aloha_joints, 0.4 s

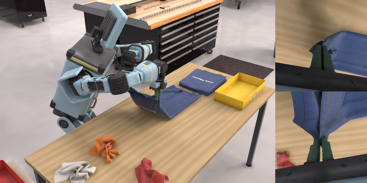R joints 138 30 -105 93 -69 90 -89, 509 -156 227, -5 -5 -100, 52 85 -6, 7. L joints 122 6 -76 114 103 -98 79, 309 -42 231, -2 -3 -100, 52 85 -4, 2. Torso joints 420. Base. Camera 687 -1609 1138, -17 84 -51, 98 19 -2
[2.130, 0.107, -1.335, 1.998, 1.790, -1.708, 1.379, 0.02, 2.413, 0.530, -1.829, 1.627, -1.213, 1.574, -1.553, 0.06, 0.420, 0.000, 0.000, 0.000]

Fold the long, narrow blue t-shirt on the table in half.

[2.128, 0.112, -1.334, 1.999, 1.790, -1.708, 1.375, 0.00, 2.412, 0.525, -1.829, 1.621, -1.213, 1.575, -1.555, 0.06, 0.420, 0.019, 0.029, 0.000]
